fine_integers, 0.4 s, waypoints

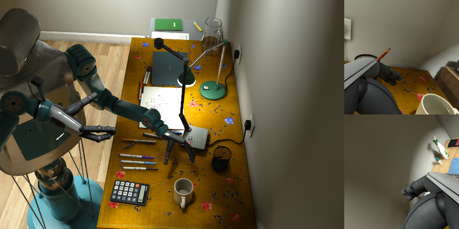R 444 86 1390, 14 97 -17, 92 -19 -34, 96, tips 15 -12 123, 21 106 124, 4 106 125. L 475 390 889, 67 -47 -57, -58 -82 0, 96, tips 15 12 123, 21 -106 124, 4 -106 125. Camera 1013 -221 2091, -47 48 -74, 69 73 4
44387,8637,138999,-15895,-9481,-9846,9600,1502,-1199,12308,2122,10561,12426,403,10631,12533,47535,39023,88915,24434,-7752,12704,9600,1516,1195,12311,2119,-10564,12425,407,-10618,12530

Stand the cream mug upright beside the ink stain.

44243,8705,137912,-15890,-9489,-9840,9600,1500,-1198,12309,2123,10560,12426,403,10630,12534,47546,39015,87871,24421,-7752,12709,9600,1514,1192,12311,2123,-10561,12426,403,-10614,12531
